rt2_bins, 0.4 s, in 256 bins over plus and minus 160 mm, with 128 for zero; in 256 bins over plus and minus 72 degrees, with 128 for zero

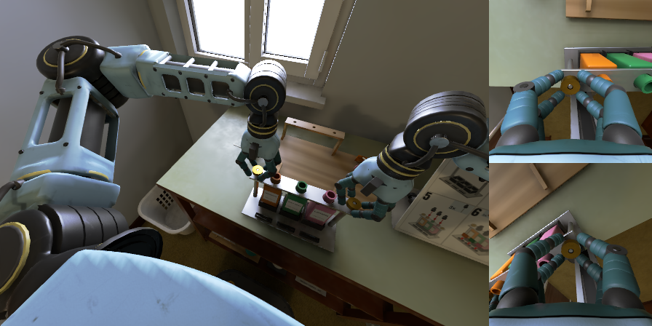R 391 -118 154, 0 0 -100, -51 -86 0, 18, tips 18 -17 131, 19 17 131, -19 17 131, -19 -17 131. L 380 121 155, 0 0 -100, 2 -100 0, 18, tips 18 17 131, 19 -17 131, -19 -17 131, -19 17 131. Base. Camera 122 34 508, 57 28 -77, 44 -90 0

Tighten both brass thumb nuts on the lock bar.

0 128 128 128 128 128 213 213 128 128 128 128 128 128 128 128 128 128 128 128 128 129 127 128 128 211 214 128 128 128 128 128 128 128 128 128 128 128 128 128 128 128
